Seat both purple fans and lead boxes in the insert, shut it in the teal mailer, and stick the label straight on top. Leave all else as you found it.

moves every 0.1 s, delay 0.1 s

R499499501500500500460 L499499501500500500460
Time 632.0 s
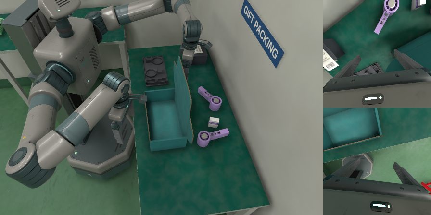C553 R462706375500600500475500403128e407654313 L532714463500600500476500403128e513658545

R512495494500499500460 L516502497500499500460
R533488483500497500460 L541506491500496500460
R552482473500496500460 L564512485500494500460
R563481467500495500460e529494511 L576519483500493500464
R565483466499495500485e531492513 L562518487500494499500
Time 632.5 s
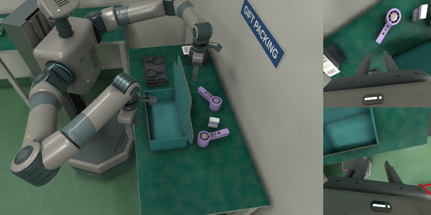C553 R473703369499600501478501402048e410654314 L546716459499600500480500402038e515660539

R565484466499495499500e534493515 L537511493
R564486466499495499500e537495517
R565487466499495498500e541496520 L503499501
R566491465499495498500e544496523 L500499501499500499500
R567494465498495498500e546498526
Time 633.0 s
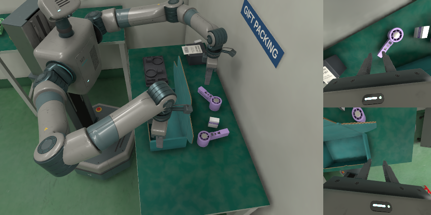C553 R501697354499600501485501401044e424651320 L559720456500600500484500401038e516663529

R553496472498496499500e539498524
R532497484e524498516
hold
R502498499
hold
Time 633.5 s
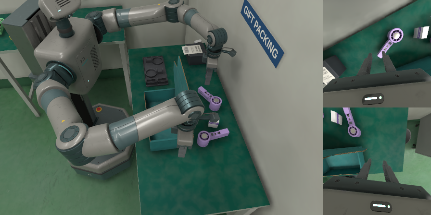C553 R518696345499600500490500401044e437650327 L559720456500600500484500401038e516663530

hold
hold
hold
R499498502 L499498502
hold
R499498503
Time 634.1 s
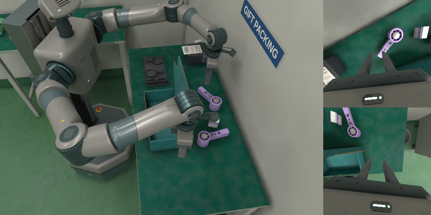C553 R518696345500600500490500401044e437649327 L559720456500600500484500401038e516663530

hold
R499498502
hold
hold
B501499500
B504492498
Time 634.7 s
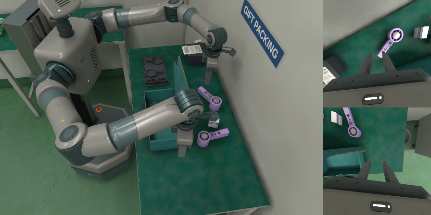C553 R518696345500600500490500401044e437649327 L559720457500600500484500401038e516663530

B509479496
B515464493
B519453491
B522446489
B523444488
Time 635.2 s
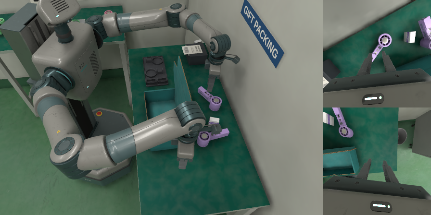C553 R517695330500600499488499401044e436649312 L561720440500600499482499402038e519663513

B522447489
B519455490
B515465493
B509478495
hold
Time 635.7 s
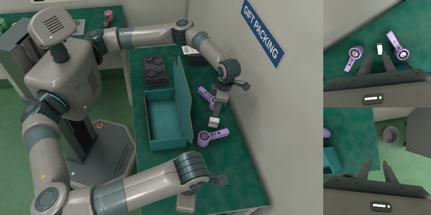C553 R516696298500600500484500401044e434649283 L563720407500600500479500402038e524663481

hold
hold
hold
hold
hold
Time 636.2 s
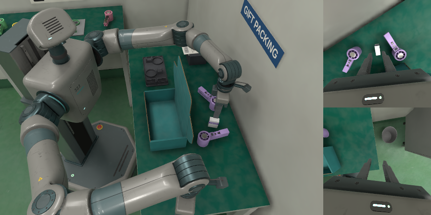C553 R515695295500600499484499401044e434649281 L563719404500600499478499402038e524663479

hold
hold
hold
hold
hold
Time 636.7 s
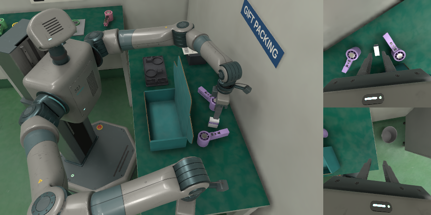C553 R515695294500600500484500401044e433649281 L563720402500600500478500402038e524663478

L500511502
L500523503
L500532503
L500533503
L500531501
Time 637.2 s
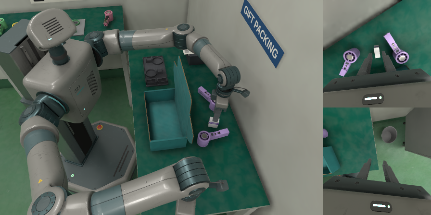C553 R515696294500600500484500401044e434649281 L563726403500600500478500402038e525666479

L499529501500500500497
L499524501
L499518501
L499510501500500500497
hold
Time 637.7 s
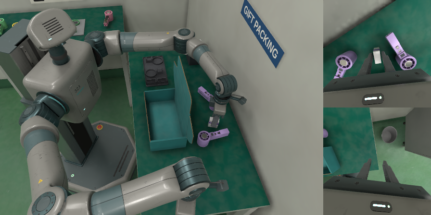C553 R515696294500600500484500401044e433649281 L563738403500600500478500402032e526673480

L499500501500500500497
hold
L499499501500500500497
hold
L499499501500500500497
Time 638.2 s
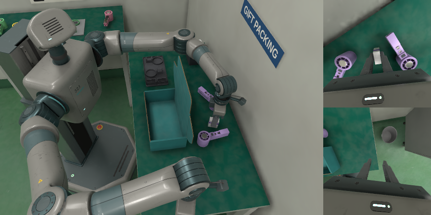C553 R515696294500600500484500401044e433649281 L563739403500600500478500402026e526674480

hold
L499499501500500499497
hold
L499489501e499494499
L500471501e498483496
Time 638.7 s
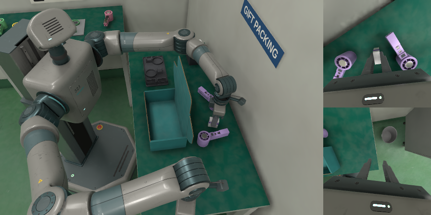C553 R515696294500600500484500401044e433649281 L563739403500600500478500402022e526674480

L500452501e497474494
L499442501e496470492
L499450501e496475492
L499469501
L499486501
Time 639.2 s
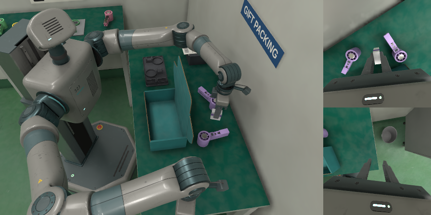C553 R515695294500600500484500401044e433649281 L563722403501600500478500402022e524664479

hold
hold
hold
B500500501
B500499508
B500499522
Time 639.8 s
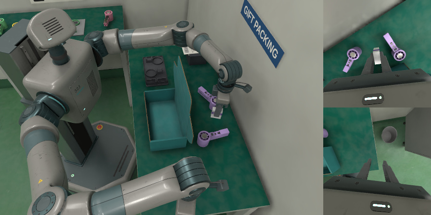C553 R515696294500600500484500401044e434649281 L563719403500600500478500402022e524662478

B500498539
L500500503499500501500 B500497553
B501496563
B501496570
B501496572
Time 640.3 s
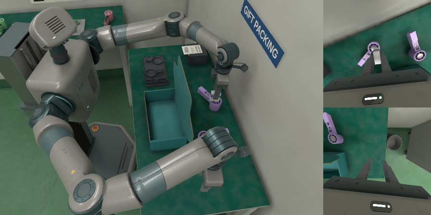C553 R534695314500600500499500400044e455649289 L565719429500600500493500400022e515662497

B500496571
B500496565
B500497556
B500498543
B500498527
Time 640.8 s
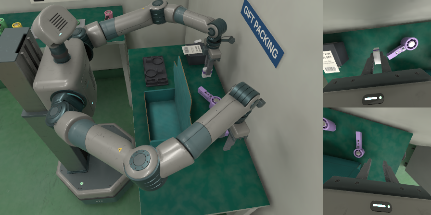C553 R559695354500600499524499403044e487649308 L560719473500600499519500402022e495662525

hold
hold
hold
hold
hold
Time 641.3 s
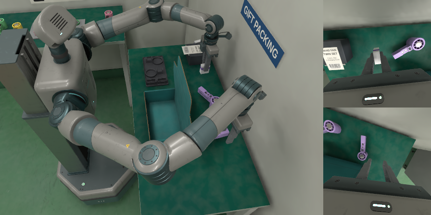C553 R561696359500600500527500404044e493649312 L558719478500600500522500402022e491663530

L476494501500501500500
L453488501500502500500
L434484502500503500500
L428484503500503500500e476492541
L426488503500503500500e476493538
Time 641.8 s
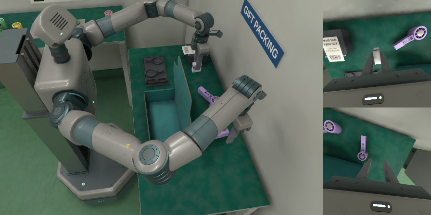C553 R561696359500600500527500404044e493649312 L547716478500600500520500402022e487661538

L427493502500503501500e476494535
L427500502500503501500e478499532
L428508502500504502500e480503529
L430519502e482509527
L436527502499503502500
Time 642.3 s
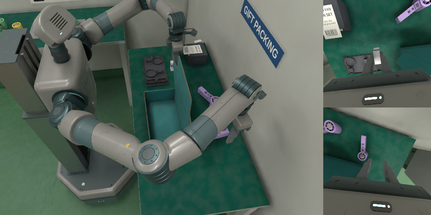C553 R561695359500600500527500404044e493649312 L514715479501600500515500401022e477659553

L455523501499502501500
L476513501
L492504500500501501500
hold
hold
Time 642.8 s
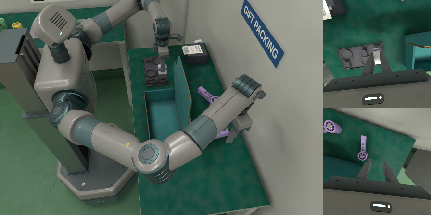C553 R561695359500600500527500404044e493649312 L501722479501600500512499401022e472662560

hold
L497511500
L496523498
L496532498
L497532499
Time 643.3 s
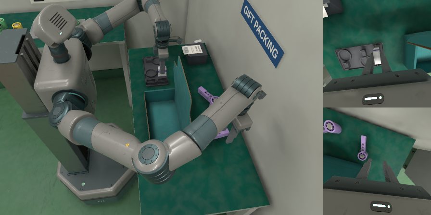C553 R561695359500600500527500404044e493649312 L500726479500600500512500401022e473664559

L498527500
L499521501
L499515500
L499511500
hold
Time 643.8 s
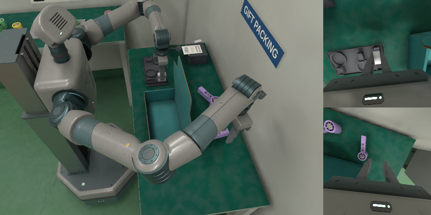C553 R561695359500600500527500404044e493649312 L500737479500600500512500401022e474671560

L499502500500500500511
hold
hold
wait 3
L504475502500502500500
L512453504500506500500
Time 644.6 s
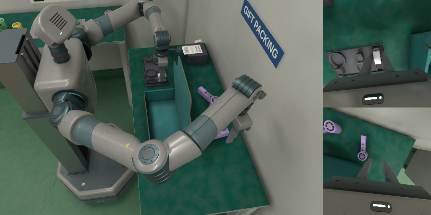C553 R561696359500600500527500404044e493649312 L500738479500600500512500401033e474672560

L531444508500514499500e500470494
L548454511500521500500
L563470504500526500500
L569483492500528500512
L568494475500529499500
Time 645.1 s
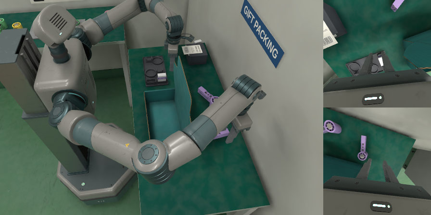C553 R561695359500600500527500404044e493649312 L517719481499600499487499401033e475663556

L564501461500529499500
L558506451500528498500
L554509445500528498500e535506431
L552512442500528498500e532504425
L551512441500529498500
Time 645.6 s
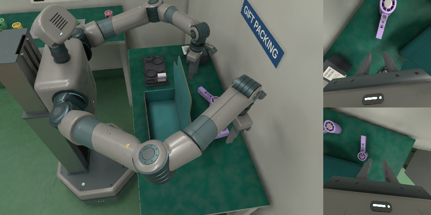C553 R561696359500600500527500404044e493649312 L543720464498600499448499414045e490665533

L550513440500529498500
L547512444500527498500
L533509460500519498500
hold
L504502494
